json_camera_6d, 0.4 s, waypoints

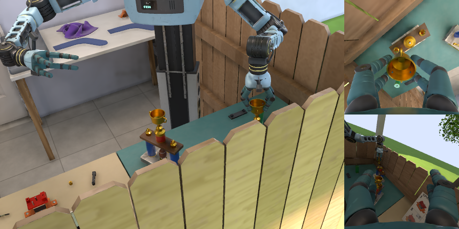R -358 -159 1107, 93 23 -29, -35 30 -89, 112, tips 19 -66 131, 19 66 131, -19 66 131, -19 -66 131. L 301 -34 1201, 11 83 55, -98 0 20, 36, tips 19 25 130, 19 -27 131, -19 -27 131, -19 26 131. Base. Camera 1035, -8 -78 -62
{"right": {"position": [-0.358, -0.159, 1.107], "rotation": [0.118, -0.927, -0.355, -0.349, 0.297, -0.889], "gripper": 0.112, "thumb": [0.019, -0.066, 0.131], "index": [0.019, 0.066, 0.131], "middle": [-0.019, 0.066, 0.131], "ring": [-0.019, -0.066, 0.131]}, "left": {"position": [0.301, -0.034, 1.201], "rotation": [-0.165, 0.559, -0.812, -0.980, 0.001, 0.200], "gripper": 0.036, "thumb": [0.019, 0.025, 0.130], "index": [0.019, -0.027, 0.131], "middle": [-0.019, -0.027, 0.131], "ring": [-0.019, 0.026, 0.131]}, "base": [0.000, 0.000, 0.000]}

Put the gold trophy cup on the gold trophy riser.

{"right": {"position": [-0.359, -0.158, 1.106], "rotation": [0.116, -0.927, -0.356, -0.348, 0.298, -0.889], "gripper": 0.112, "thumb": [0.019, -0.066, 0.131], "index": [0.019, 0.066, 0.131], "middle": [-0.019, 0.066, 0.131], "ring": [-0.019, -0.066, 0.131]}, "left": {"position": [0.271, -0.002, 1.176], "rotation": [-0.130, 0.632, -0.764, -0.988, -0.018, 0.153], "gripper": 0.021, "thumb": [0.019, 0.011, 0.126], "index": [0.019, -0.004, 0.123], "middle": [-0.019, -0.003, 0.123], "ring": [-0.019, 0.003, 0.123]}, "base": [0.000, 0.000, 0.000]}
